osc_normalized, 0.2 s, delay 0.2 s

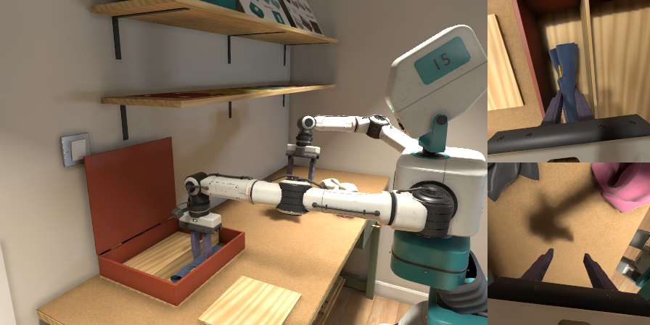R 533 -178 148, -1 24 -97, -100 -1 0, 77. L 643 331 24, -2 0 -100, 100 1 -2, 28. Base. Camera 30 1109 596, 49 -83 -25, -86 -51 -1

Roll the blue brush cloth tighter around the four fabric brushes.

[0.000, 0.000, 0.000, 0.000, 0.000, 0.000, -0.20, 0.000, 0.000, 0.000, 0.000, 0.000, 0.000, 0.65, 0.000, 0.000, 0.000]
